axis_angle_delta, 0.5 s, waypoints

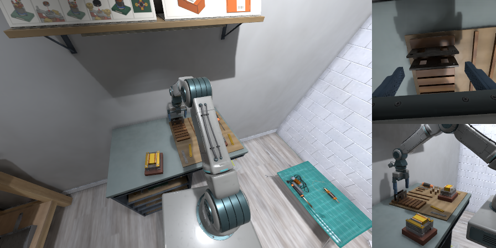R 676 85 96, 0 1 -100, 14 -99 -1, 108. Base. Camera 2 137 748, 67 -11 -73, -17 -99 0

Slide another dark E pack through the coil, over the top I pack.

position: 0.1 0.1 -1.9; rotation: -0.18 -0.98 -0.01 0.5
base: 0.0 0.0 0.0
